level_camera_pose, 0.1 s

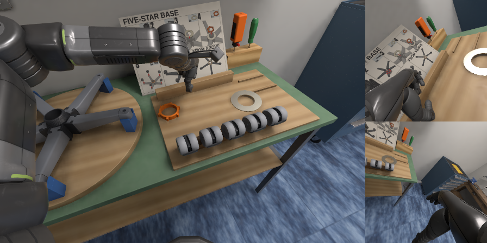R 425 175 12, 0 100 0, 37 0 93, 96, tips 15 -12 123, 21 106 124, 4 106 125, -13 107 122, -28 104 102. L 13 334 477, 4 100 9, -26 9 -96, 23, tips 16 -20 107, 17 -74 107, 6 -43 74, -10 -40 66, -21 -39 59. Base. Head 22 39. Camera 430, -5 75 66, 100 7 0
R606544253500600500537500593096t500500500i500500500m500500500r500500500l500500500 L503583369504600509474509404023t500500500i500500500m500500500r500500500l500500500 B500500500 E500500

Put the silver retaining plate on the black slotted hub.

L519585372504599511479511403024m500500501
